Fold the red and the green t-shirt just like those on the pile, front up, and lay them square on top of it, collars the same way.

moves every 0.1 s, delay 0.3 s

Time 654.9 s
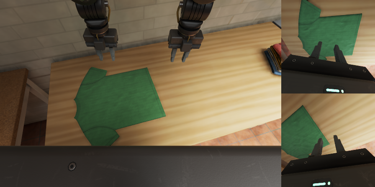C560 R540606353500600500600500498037e592516327 L465606354500600500600500499041e421506322 E500560

R502500500 L502499500 B500500518
R502500500 B500500509
hold
L501500500
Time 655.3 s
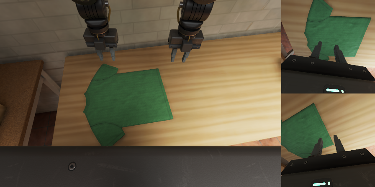C560 R541606353500600500600500498037e592516327 L466606354500600500600500499041e421506322 E500560

hold
hold
hold
R499501500500501500500 L499501500500501500500
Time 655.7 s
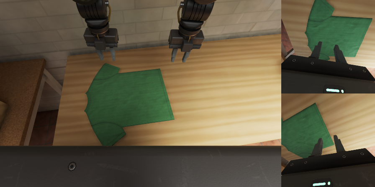C560 R541606354500600500600500498037e592516327 L466606354500600500600500498041e421506322 E500560

R499502501500503500500 L498502501500503500500
R498504502500505500500 L497503503500505500500
R497505503500507500500 L495505504500507500500e496507503
R496508504501510500500 L493508505501510500500e493512504
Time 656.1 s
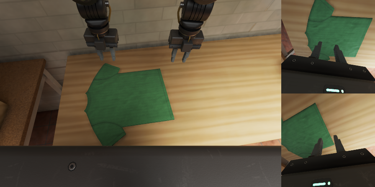C560 R541606354500600500600500497037e592517327 L466606355500600500600500497041e421506323 E500560

R494510505501513501500 L490511507501513501500e493512504
R493512506501516501500 L489512509501516501500
R493513507501518501500 L488513509500518501500e495512504
R494515508501519501500 L488514510501519501500e492516505
